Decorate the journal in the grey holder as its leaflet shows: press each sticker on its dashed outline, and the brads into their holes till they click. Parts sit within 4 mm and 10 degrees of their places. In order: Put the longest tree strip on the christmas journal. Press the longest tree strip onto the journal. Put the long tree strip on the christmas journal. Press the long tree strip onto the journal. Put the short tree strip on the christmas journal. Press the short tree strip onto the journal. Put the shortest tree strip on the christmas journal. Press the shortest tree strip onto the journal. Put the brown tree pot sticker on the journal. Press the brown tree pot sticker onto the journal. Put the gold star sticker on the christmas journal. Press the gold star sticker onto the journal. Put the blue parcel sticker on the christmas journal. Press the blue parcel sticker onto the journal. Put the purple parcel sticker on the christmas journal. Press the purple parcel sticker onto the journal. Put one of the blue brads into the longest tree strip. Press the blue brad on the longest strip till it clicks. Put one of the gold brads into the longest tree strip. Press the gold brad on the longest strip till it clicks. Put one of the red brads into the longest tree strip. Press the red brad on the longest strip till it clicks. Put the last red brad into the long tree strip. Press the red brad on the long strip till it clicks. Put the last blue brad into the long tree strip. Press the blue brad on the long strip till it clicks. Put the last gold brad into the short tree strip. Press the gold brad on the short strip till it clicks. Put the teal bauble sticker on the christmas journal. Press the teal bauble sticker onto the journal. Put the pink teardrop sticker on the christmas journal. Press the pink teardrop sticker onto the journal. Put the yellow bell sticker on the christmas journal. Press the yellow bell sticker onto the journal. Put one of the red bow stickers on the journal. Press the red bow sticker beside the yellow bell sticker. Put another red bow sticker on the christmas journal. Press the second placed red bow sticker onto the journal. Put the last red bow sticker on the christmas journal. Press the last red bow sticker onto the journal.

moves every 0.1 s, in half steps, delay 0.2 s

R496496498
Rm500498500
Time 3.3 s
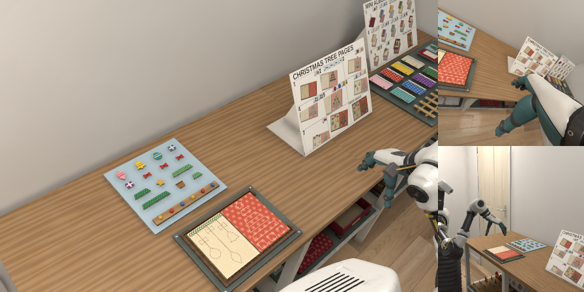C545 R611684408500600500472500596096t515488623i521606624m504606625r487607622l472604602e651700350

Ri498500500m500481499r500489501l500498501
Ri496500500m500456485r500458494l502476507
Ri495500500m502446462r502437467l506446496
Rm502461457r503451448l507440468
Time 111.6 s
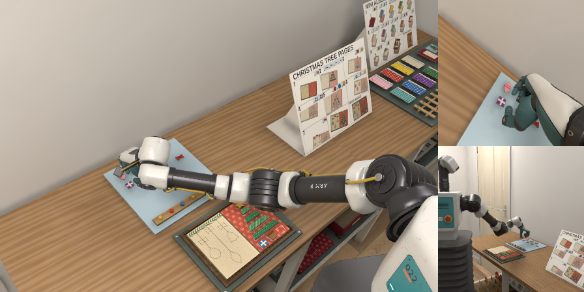C545 R453742450500600500433500574016t517525607i517568608m507543574r490540566l479539560e547694405

R491518489
R492524488
R496522493
R499518496
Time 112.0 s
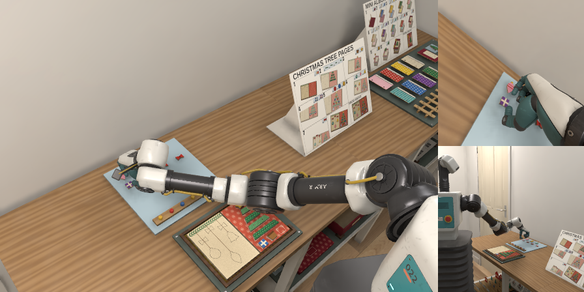C545 R451746449500600500433500574016t517525607i517568608m507543574r490540566l479539560e544693402

R502514499
R503506497498502501500
hold
R503498497500500500500
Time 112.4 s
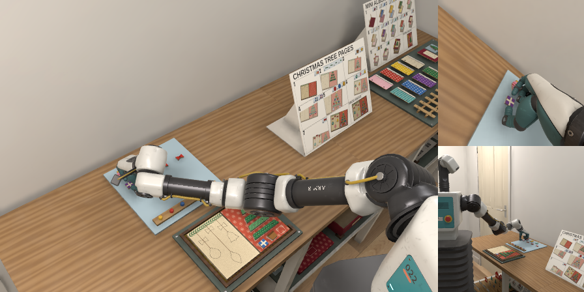C545 R451749448500600500433500574015t517525607i517568608m507543574r490540566l479539560e543693401

Rt500505500i500495500
hold
Ri500495500
Ri500495500
Rt500499500
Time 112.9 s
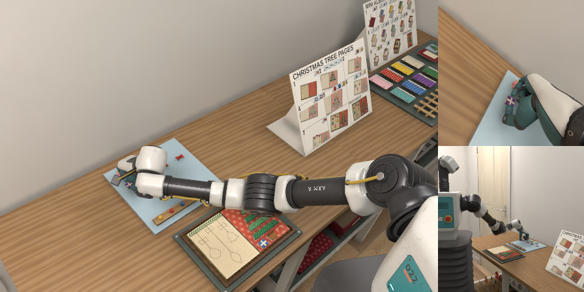C545 R451749448500600500433500575010t517529607i518565607m507543574r490540566l479539560e543693401

Rt500496499i501495500
Rt500500499i500499499
Rt501503498i501497498m500500499r500501498l500501499
Rt501507498i501495497m500500497r500500497l501500497
Rl501500497
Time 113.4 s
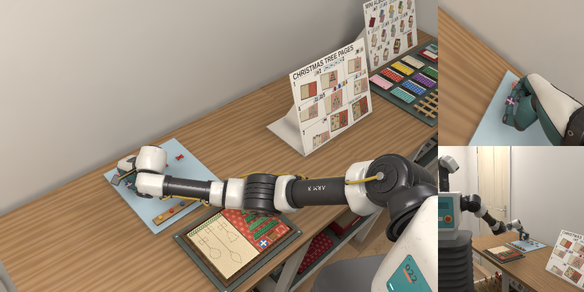C545 R451749448500600500433500575009t517528606i518561608m507543574r490540566l479539560e543693401

Rt500506498i501493497m500500497r500500497l501500497
Rm500500497r500500497l500500497
Rm500500497
Rm500500497r499500497l500500498
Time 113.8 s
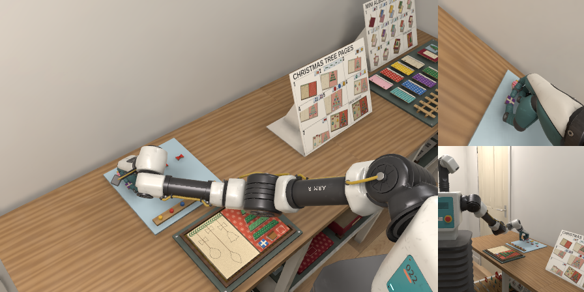C545 R451749448500600500433500575007t518531606i518561608m507543571r491540563l480539556e543693401

hold
Rm500500497r500501497l500501498
R503494500
R503484500
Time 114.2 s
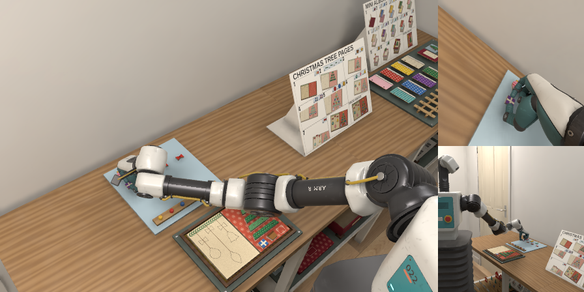C545 R451749448500600500433500575007t518531607i518561608m507543566r490540559l479539553e543693401

R503466500m500501498r499501499l500501499
R503444497
R515434490
R536432477501496502500m500501499r500501499l500501499
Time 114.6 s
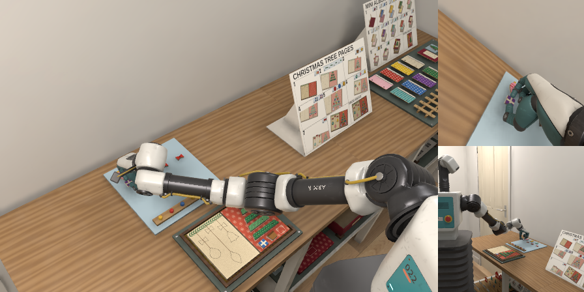C545 R451744448500600500434500575007t518531607i518561608m507544563r490541557l478541552e545693403

R556442464503494503500
R577464449504492505500
R590484438504490505500
R597496435504488505500
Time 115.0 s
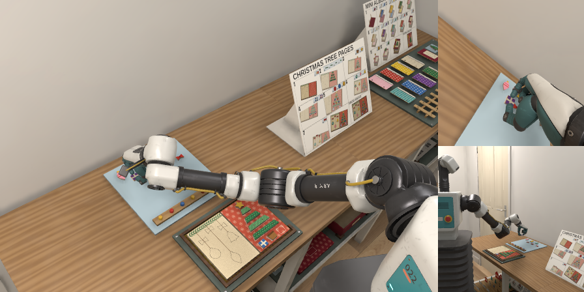C545 R461733442497600502431496572008t518531607i518561608m507545563r490542556l478542551e559698411

R597498435504488505500
R598498433502490506500
R597498432502490506500
R596498433504490505500
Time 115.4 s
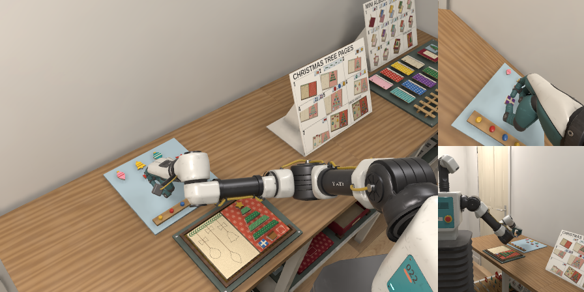C545 R477733431494600505427492567008t518531607i518561608m507545563r490542556l478542551e576699419

R595500436504488505500
R597500435504488505500
R596500433504488505500
R594500432504490505500
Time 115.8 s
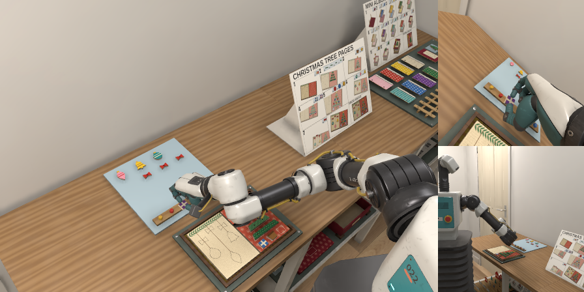C545 R496733419489599508422486561008t518531607i518561608m507545563r490542556l478542551e595695426

R590500436504490505500
R579500445503492503500
R563498456503494503500
R542500469501494502500
